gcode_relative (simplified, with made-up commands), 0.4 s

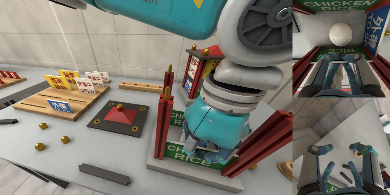R 388 -417 130, 1 0 -100, -19 98 0, 55, tips 0 -34 123, 34 0 123, 0 34 123, -34 0 123. L 292 -54 101, 0 -2 -100, 70 -71 2, 6, tips 0 9 122, 9 0 123, 0 -10 122, -10 0 123. Base. Head 15 35. Camera 162 23 307, 79 21 -57, 26 -97 0

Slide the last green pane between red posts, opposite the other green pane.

T1 G91 G1 X0.0 Y0.0 Z0.0 A0.0 B0.0 C0.0 S54.7
T2 G91 G1 X-0.1 Y-0.4 Z-2.4 A0.0 B0.0 C0.0 S0.0
